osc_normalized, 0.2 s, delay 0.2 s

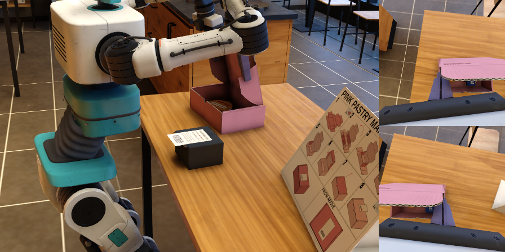R 508 -68 989, 26 0 -97, -11 -99 -3, 2. L 509 152 989, 26 0 -97, 11 -99 3, 2. Base. Camera -296 -1344 1511, 39 82 -43, 91 -42 1

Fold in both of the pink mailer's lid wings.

[-0.072, -0.003, -0.070, -0.003, -0.189, 0.024, 0.99, -0.075, 0.000, -0.071, 0.014, -0.195, -0.023, 0.98, 0.000, 0.000, 0.000]
